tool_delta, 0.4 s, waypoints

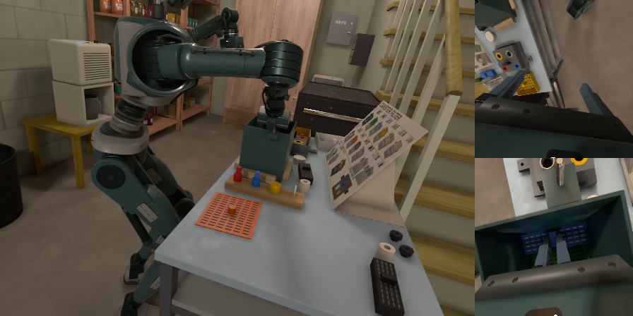R 175 323 1003, 14 90 42, 95 0 -31, 11. L -5 117 1338, 19 98 -11, -66 21 72, 110. Base. Camera 433, 5 39 92, 99 -13 0

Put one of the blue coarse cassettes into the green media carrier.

R486500527500500500495 L500500500 B500500500
